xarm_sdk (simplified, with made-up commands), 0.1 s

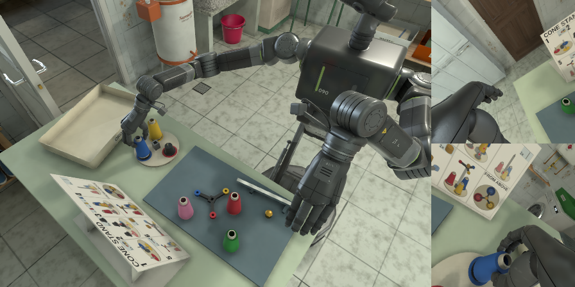R 541 -562 103, 0 0 -100, 97 -26 0, 32, tips 15 23 124, 24 69 125, 6 69 125, -11 42 56, -22 41 51. L 603 71 380, 0 0 -100, -100 0 0, 96, tips 15 12 123, 21 -106 124, 4 -106 125, -13 -107 122, -28 -104 102. Camera 938 78 941, -51 -36 -78, -56 83 -1
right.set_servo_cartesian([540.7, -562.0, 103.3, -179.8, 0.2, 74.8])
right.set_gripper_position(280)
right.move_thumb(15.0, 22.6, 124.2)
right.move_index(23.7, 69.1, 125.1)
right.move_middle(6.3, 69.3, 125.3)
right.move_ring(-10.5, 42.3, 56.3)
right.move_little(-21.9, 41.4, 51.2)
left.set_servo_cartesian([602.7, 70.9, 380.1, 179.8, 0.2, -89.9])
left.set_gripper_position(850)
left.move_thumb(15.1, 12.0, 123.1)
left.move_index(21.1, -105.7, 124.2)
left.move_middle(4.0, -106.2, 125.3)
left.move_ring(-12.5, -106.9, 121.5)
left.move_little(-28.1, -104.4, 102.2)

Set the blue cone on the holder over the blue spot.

right.set_servo_cartesian([540.9, -561.7, 95.1, -179.8, 0.2, 74.8])
right.set_gripper_position(148)
right.move_thumb(16.1, 43.9, 119.0)
right.move_index(22.0, 57.7, 122.2)
right.move_middle(6.2, 59.1, 122.1)
right.move_ring(-10.7, 42.5, 56.1)
right.move_little(-21.5, 41.4, 51.1)
left.set_servo_cartesian([603.0, 71.2, 380.0, 179.8, 0.1, -89.9])
